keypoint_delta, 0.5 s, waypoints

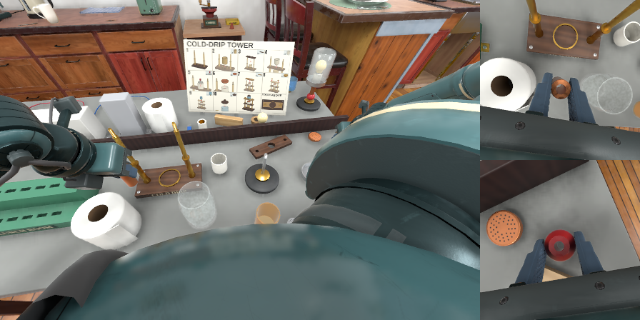R 407 501 529, 3 88 47, 100 -1 -4, 38. L -251 313 227, -2 91 42, 100 0 4, 22. Base. Head -38 50. Camera 541, 0 77 64, 100 0 0

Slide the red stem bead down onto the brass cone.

R446420456464500470449500513 L500500499494499501505499501 B500500500 E500500
